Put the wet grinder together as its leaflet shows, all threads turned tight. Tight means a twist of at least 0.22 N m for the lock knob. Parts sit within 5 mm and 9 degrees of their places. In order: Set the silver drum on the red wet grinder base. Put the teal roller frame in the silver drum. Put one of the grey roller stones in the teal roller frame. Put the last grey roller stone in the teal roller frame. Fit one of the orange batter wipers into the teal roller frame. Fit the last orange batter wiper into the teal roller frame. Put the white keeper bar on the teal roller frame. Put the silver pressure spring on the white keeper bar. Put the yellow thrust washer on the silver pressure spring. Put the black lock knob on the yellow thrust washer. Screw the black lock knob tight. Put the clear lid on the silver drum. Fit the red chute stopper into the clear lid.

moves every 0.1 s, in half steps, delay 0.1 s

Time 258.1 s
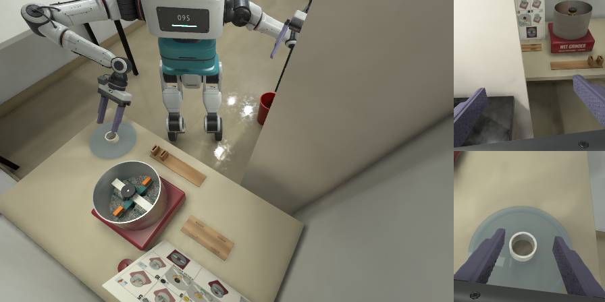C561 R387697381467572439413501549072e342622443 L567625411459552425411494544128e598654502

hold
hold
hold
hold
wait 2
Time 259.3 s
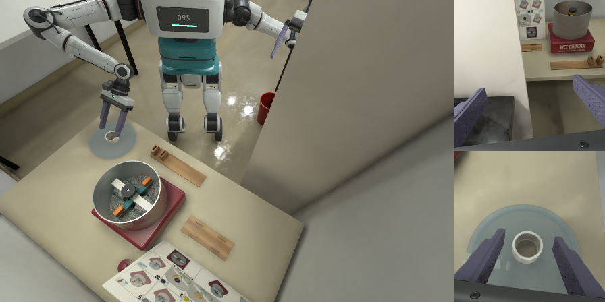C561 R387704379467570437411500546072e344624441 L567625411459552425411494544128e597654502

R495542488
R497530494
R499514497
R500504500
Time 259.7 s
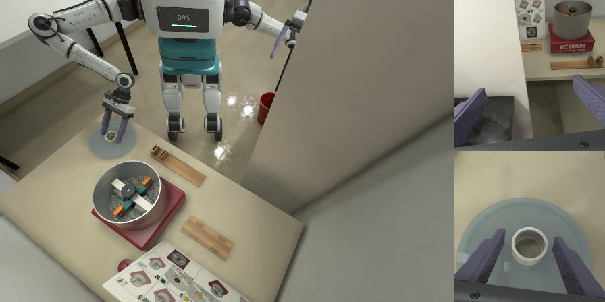C561 R386712376467570437411500546072e346628438 L567625411459552425411494544128e597654502

hold
R500500500500500500460
R500500500500500500460
R500500500500500500460
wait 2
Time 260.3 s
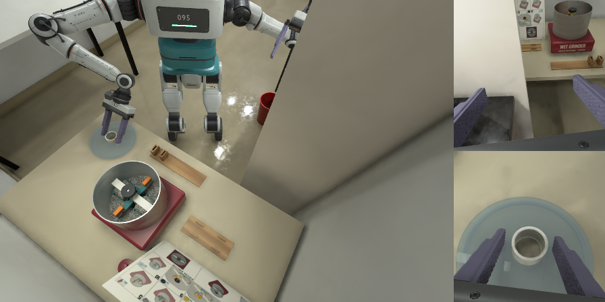C561 R386712376467570437411500546060e346628438 L567625411459552425411494544128e597654502

R500500500500500500460
R500500500500502500490
R500500500500500500490
R500500500500500500490
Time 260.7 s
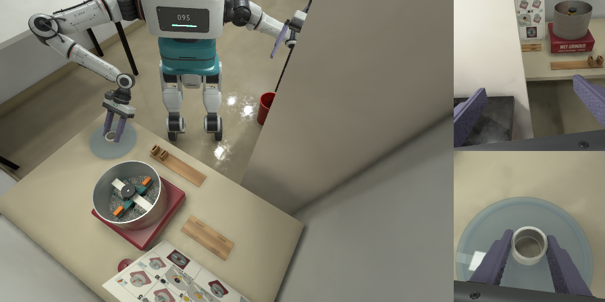C561 R386712376467570437412500547049e346628438 L567625411459552425411494544128e597654502

hold
hold
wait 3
R500472500
R500440500e489470515
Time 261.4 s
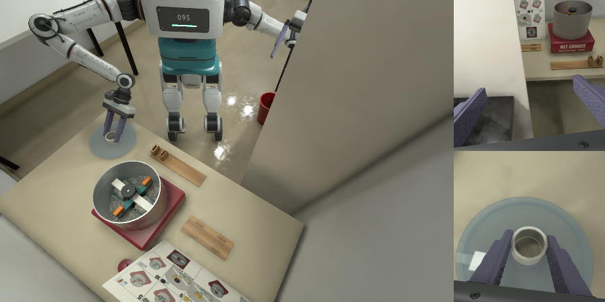C561 R386712376467570437412500547049e346628438 L567625411459552425411494544128e597654502

R500412500e484458521
R502398501e485456523
R500392500e483458527
R501390498e486464524
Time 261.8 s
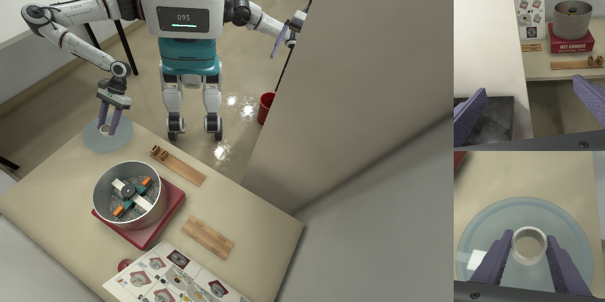C561 R386695377467571437412500547049e343620443 L567625411459552425411494544128e597654502

R500390500e489460524
R500392500
R501392498
R501396498
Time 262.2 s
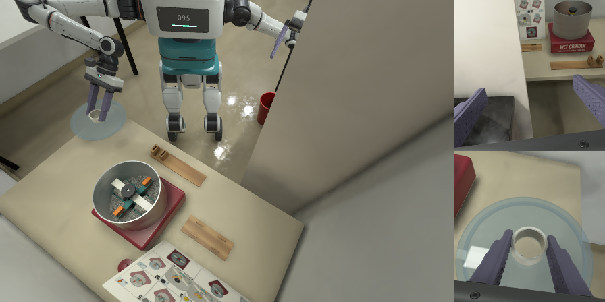C561 R387671377467571437411500546049e340612448 L567625411459552425411494544128e597654502

R500412500
R500436500
R501466498
hold
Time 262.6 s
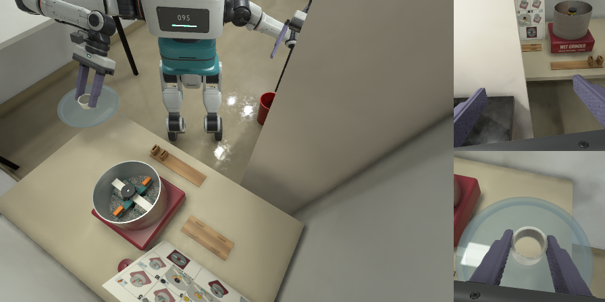C561 R387653377467571438412500547049e340607450 L567625411459552425411494544128e597654502

hold
R500500500
B501500501
B507500511
B516500528
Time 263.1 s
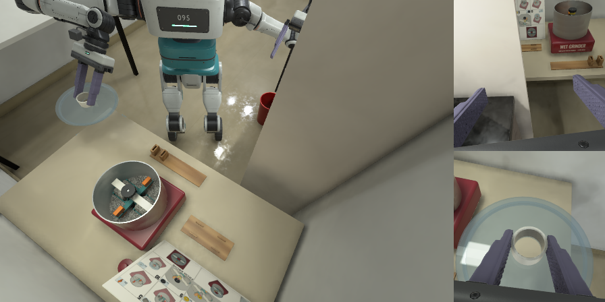C561 R387651376467570437412500547049e341606450 L567625412459552425411494544128e597654502

L503502499 B525501544
B528501549
R503500499 B525501542
B516501526
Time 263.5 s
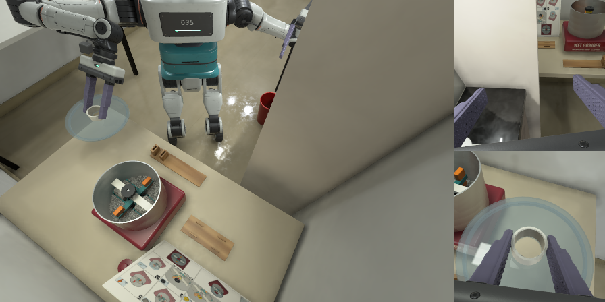C561 R403651359474571434407500536049e349606427 L578625415468552421406494534128e598654508

B508501509
R496498503 L497498501 B510500501
B522500502
B537500505
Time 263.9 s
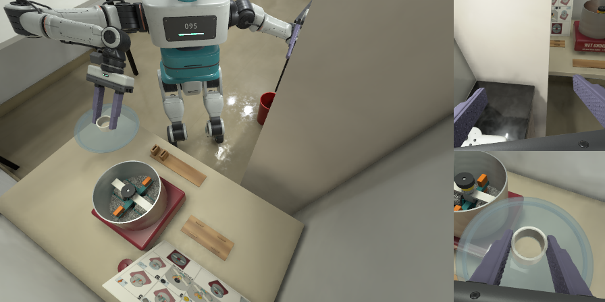C561 R411651351477570433405500532049e354606416 L583625415472552419405494529128e599654508

R503502495 B549500507
B557500508
B562500508
B562501508
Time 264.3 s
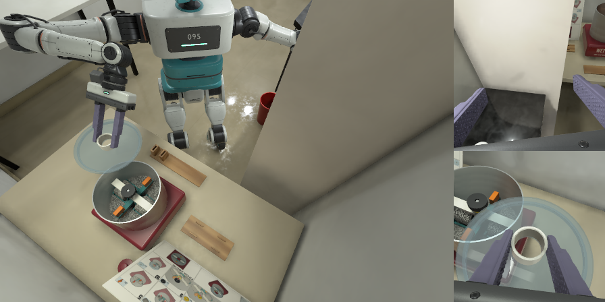C561 R417651334478570432405500530049e360606395 L588625400473552419404494528128e603654492

B560501508
B554501508
B546500507
B535500505
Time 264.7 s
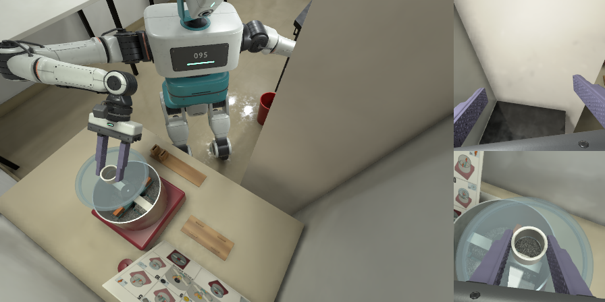C561 R427651307480571432404500528049e368606367 L597625377475552418403494526128e609654470

B522500503
hold
hold
hold
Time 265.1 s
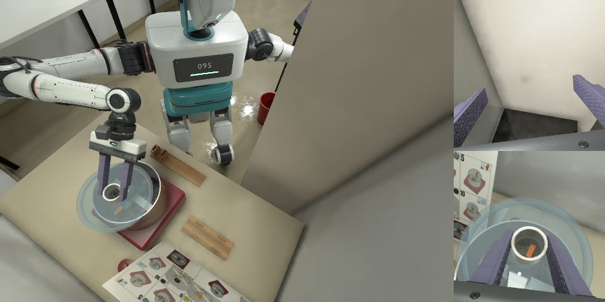C561 R433651293481571432404499527049e372606355 L602625365476552418403494524128e612654461

hold
hold
hold
hold
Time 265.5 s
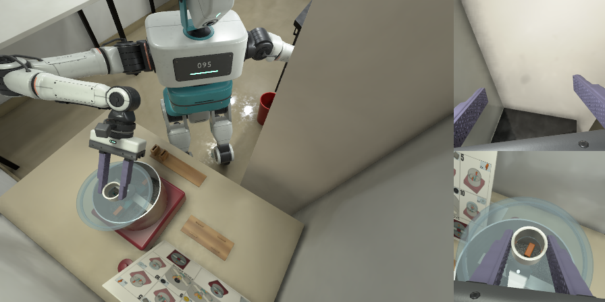C561 R432651294481570432404500527049e372606356 L601625367476552418403494524128e612654461

R509506512500496500500
R517512523500494500500
R519512527500494500500
R519510524501494498500
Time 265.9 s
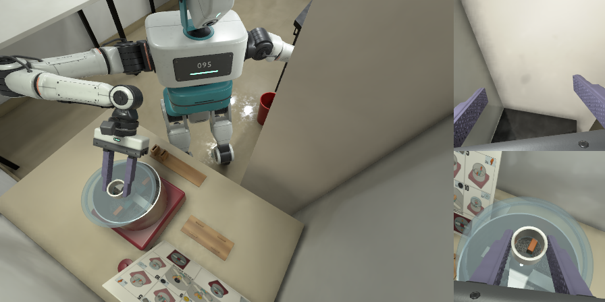C561 R435653297483570431403500524049e372607355 L601625366476552418403494524128e612654461

R511506513
hold
R500500500
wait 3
R499500502
hold
